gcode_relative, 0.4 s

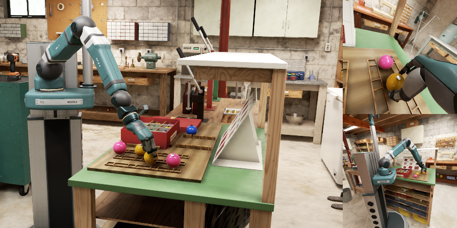R 571 410 894, -7 27 -96, 96 28 1, 34, tips 15 12 124, 15 77 126, 7 45 67. Base. Camera 1797 217 1308, -96 21 -20, 21 98 3

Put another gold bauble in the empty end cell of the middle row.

G91 G1 X0.7 Y0.0 Z-6.0 A2.9 B3.9 C-6.2 S18.1
